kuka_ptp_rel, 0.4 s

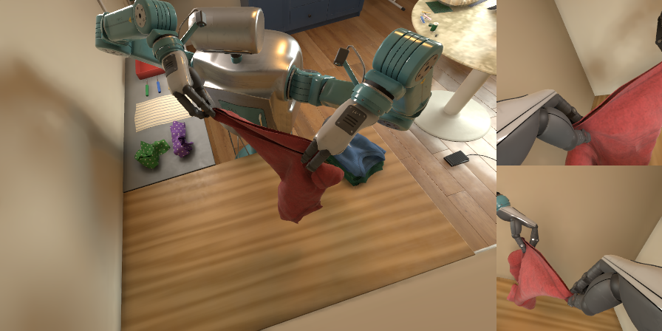R joints 154 15 -85 86 105 -63 70, 475 99 444, 1 46 -89, 92 34 19, 0, tips 16 39 124, 22 51 126, 4 44 124. L joints 135 65 -63 86 104 -96 24, 508 343 413, 6 -33 -94, -97 21 -13, 0, tips 15 -37 125, 22 -51 126, 5 -50 126. Torso joints 152. Base. Camera 789 379 818, -46 -30 -83, -39 91 -12

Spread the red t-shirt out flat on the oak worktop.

R: PTP_REL {A1 -0.21, A2 -1.67, A3 1.13, A4 0.52, A5 -3.25, A6 -3.85, A7 9.90}
L: PTP_REL {A1 2.00, A2 -0.37, A3 -0.06, A4 -0.42, A5 -4.29, A6 -0.52, A7 0.15}
